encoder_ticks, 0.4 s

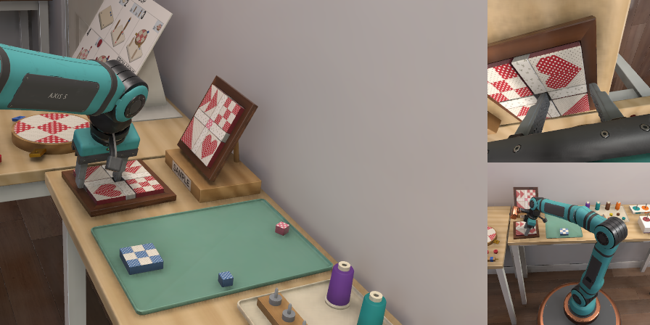R joints -59 -12 121 22 59 -66, 256 471 34, -17 36 -92, -90 -43 0, 63. Camera 366 -694 635, 13 90 -43, 99 -10 9
1373,1912,3429,2300,2719,1301,63

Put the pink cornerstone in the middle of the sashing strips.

1374,1910,3417,2297,2734,1305,71
